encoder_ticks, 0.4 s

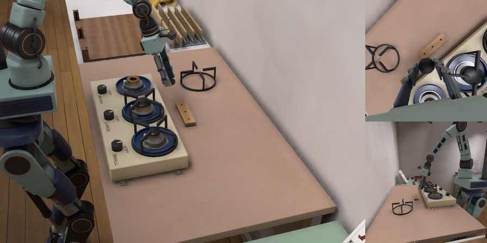R joints -34 26 -33 122 15 20 19, 509 6 140, 29 -13 -95, -44 -90 -1, 49. Torso joints 398. Base. Camera 181 -1383 966, 22 78 -59, 96 -26 0
1656,2347,1670,3436,2215,2275,2266,49,398,0,0,2048

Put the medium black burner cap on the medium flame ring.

1311,2264,1482,3570,2106,2291,2525,39,398,0,0,2048
